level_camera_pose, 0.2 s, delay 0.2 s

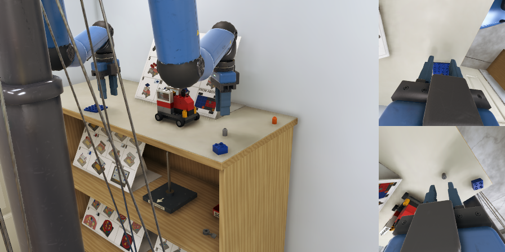R 91 374 1096, 0 100 0, 25 0 -97, 31. L -308 387 1346, 0 100 0, -61 0 -80, 40. Base. Camera 458, -1 36 93, 100 3 0
R523593524500600500525500403031 L423597586500600500439500420040 B500500500

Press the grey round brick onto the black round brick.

R524602522500600500532500405031
